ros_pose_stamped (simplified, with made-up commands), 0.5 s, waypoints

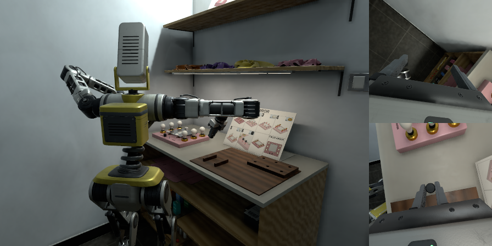R 406 -353 117, 37 37 -85, 71 -70 0, 23. L 392 286 169, 12 32 -94, 94 -34 0, 110. Base. Camera -902 -377 493, 96 14 -22, 15 -99 -1
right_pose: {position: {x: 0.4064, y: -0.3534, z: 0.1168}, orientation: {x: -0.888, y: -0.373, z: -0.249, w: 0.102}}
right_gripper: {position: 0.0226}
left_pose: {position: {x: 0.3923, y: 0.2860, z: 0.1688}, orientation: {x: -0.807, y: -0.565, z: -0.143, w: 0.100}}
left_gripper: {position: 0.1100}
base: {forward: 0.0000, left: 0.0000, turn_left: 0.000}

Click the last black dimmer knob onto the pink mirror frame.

right_pose: {position: {x: 0.5127, y: -0.1933, z: 0.1488}, orientation: {x: -0.935, y: -0.228, z: -0.264, w: 0.064}}
right_gripper: {position: 0.0003}
